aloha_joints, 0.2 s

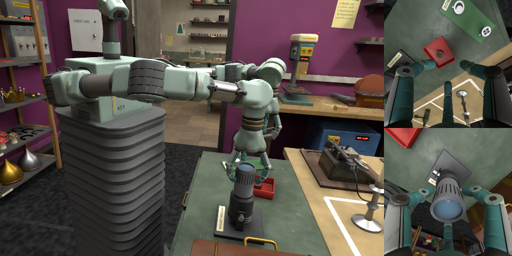R joints 103 5 -111 61 -98 96 -95, 597 -18 186, 0 0 -100, 47 -88 0, 66, tips 0 -41 147, 35 21 146, -35 21 146. L joints 93 39 -83 83 -132 124 104, 564 256 224, 0 0 -100, -22 98 0, 54, tips 0 35 146, 31 -18 147, -30 -17 146. Torso joints 428. Base. Camera 792 -657 566, -49 80 -35, 85 53 4
[1.631, 0.683, -1.441, 1.456, -2.307, 2.167, 1.811, 0.38, 0.000, 0.035, 0.146, 0.031, -0.018, 0.147, -0.030, -0.017, 0.146, 1.796, 0.083, -1.930, 1.065, -1.713, 1.668, -1.657, 0.46, 0.000, -0.041, 0.147, 0.035, 0.021, 0.146, -0.035, 0.021, 0.146, 0.428, 0.000, 0.000, 0.000]

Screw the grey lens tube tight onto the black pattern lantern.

[1.631, 0.683, -1.441, 1.456, -2.307, 2.167, 1.811, 0.38, 0.000, 0.035, 0.146, 0.031, -0.018, 0.146, -0.030, -0.017, 0.146, 1.804, 0.078, -1.952, 1.062, -1.689, 1.652, -2.310, 0.39, 0.000, -0.036, 0.147, 0.031, 0.018, 0.146, -0.031, 0.018, 0.146, 0.428, 0.000, 0.000, 0.000]
